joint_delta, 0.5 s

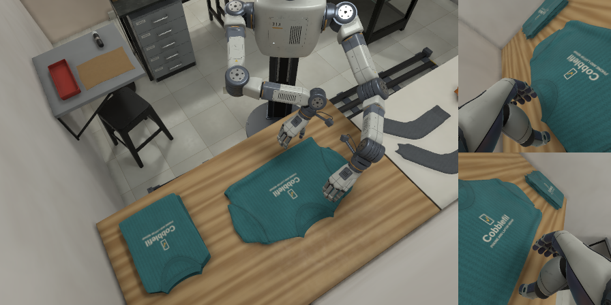R joints 82 -4 -94 81 -125 112 -48, 527 64 132, 1 -1 -100, 64 -77 1, 71, tips 15 4 125, 21 90 125, 4 90 126, -12 90 121, -27 92 108. L joints 61 26 -37 55 66 -71 -41, 729 234 133, 6 3 -100, -64 77 -2, 70, tips 15 -4 124, 21 -89 126, 4 -90 126, -13 -90 121, -27 -89 109. Torso joints 702. Base. Camera 1259 -9 1322, -48 -14 -87, -14 99 -9

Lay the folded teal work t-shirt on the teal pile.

R500499500500500501501501t500500500i500500500m500500500r500500500l499500500 L498502501504501500501501t500500500i500500500m500500500r500500500l499497499 B495508489
